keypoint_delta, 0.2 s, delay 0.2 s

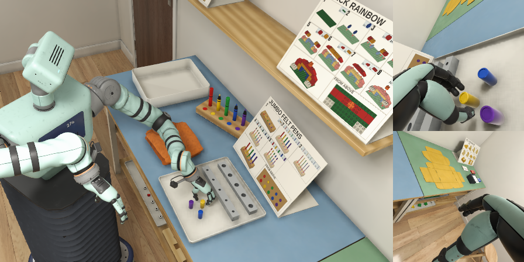R -190 877 640, 0 100 0, 81 0 -58, 81, tips 13 -10 103, 18 89 104, 3 90 105. L 81 1241 958, 0 100 0, -94 0 33, 32, tips 12 -17 104, 18 -62 106, 3 -61 105. Base. Camera 2064, 3 67 74, 100 -5 0

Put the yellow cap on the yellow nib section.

R500500500 L500505501506500497494500501t500496501i501503501m500503501
